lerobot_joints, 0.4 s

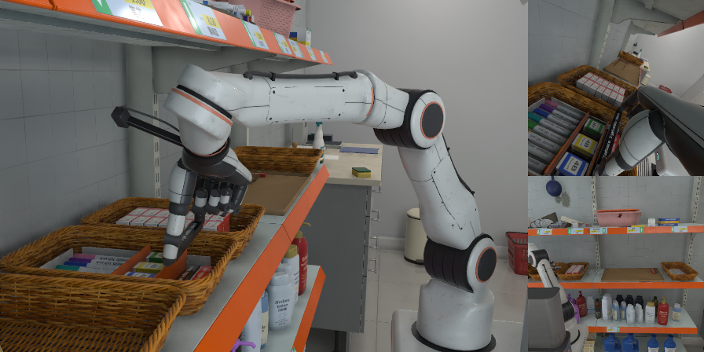R joints -50 28 62 -100 147 75, 539 315 94, 25 -11 -96, 3 -99 12, 92, tips 21 -11 176, 22 142 178, 9 63 92, -15 60 82, -31 58 74. Torso joints 404. Base. Camera 226 1105 357, 22 -96 -19, -97 -23 1
{"j1.pos": -50.4, "j2.pos": 27.9, "j3.pos": 62.5, "j4.pos": -100.4, "j5.pos": 147.3, "j6.pos": 74.5, "grip.pos": 68, "thumb_x.pos": 21.3, "thumb_y.pos": -10.6, "thumb_z.pos": 176.4, "index_x.pos": 21.5, "index_y.pos": 142.5, "index_z.pos": 177.7, "middle_x.pos": 8.8, "middle_y.pos": 63.0, "middle_z.pos": 91.6, "ring_x.pos": -14.5, "ring_y.pos": 59.8, "ring_z.pos": 82.0, "little_x.pos": -30.7, "little_y.pos": 58.5, "little_z.pos": 74.0, "t1.pos": 403.8, "forward.pos": 0.0, "left.pos": 0.0, "turn_left.pos": 0.0}

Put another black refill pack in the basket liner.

{"j1.pos": -51.0, "j2.pos": 31.0, "j3.pos": 57.7, "j4.pos": -98.2, "j5.pos": 148.4, "j6.pos": 73.6, "grip.pos": 57, "thumb_x.pos": 21.2, "thumb_y.pos": -2.3, "thumb_z.pos": 178.4, "index_x.pos": 21.6, "index_y.pos": 135.4, "index_z.pos": 179.4, "middle_x.pos": 8.8, "middle_y.pos": 62.4, "middle_z.pos": 91.4, "ring_x.pos": -14.8, "ring_y.pos": 60.1, "ring_z.pos": 81.8, "little_x.pos": -30.2, "little_y.pos": 58.4, "little_z.pos": 73.9, "t1.pos": 403.8, "forward.pos": 0.0, "left.pos": 0.0, "turn_left.pos": 0.0}
